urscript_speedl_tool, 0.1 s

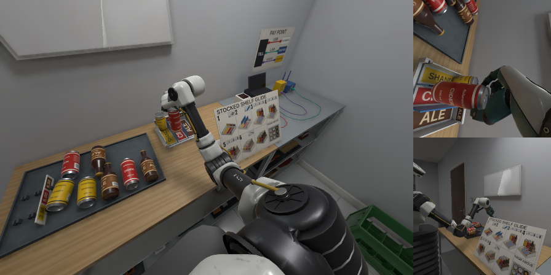R -160 386 586, -5 80 60, -100 -1 -8, 33, tips 16 14 124, 16 80 126, 6 45 63, -10 43 56, -22 42 51. Base. Head -40 43. Camera 602, 1 70 71, 100 -2 0

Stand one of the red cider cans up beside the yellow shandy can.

speedl(in_tool([0.000, 0.000, 0.000, 0.00, 0.00, 0.00]), a=5)
rq_move(204)
set_thumb([0.000, 0.000, 0.000])
set_index([0.000, 0.000, 0.000])
set_middle([0.000, 0.000, 0.000])
set_ring([0.000, 0.000, 0.000])
set_little([0.000, 0.000, 0.000])
set_base([0.000, 0.000, 0.00])
set_head([0.00, 0.00])
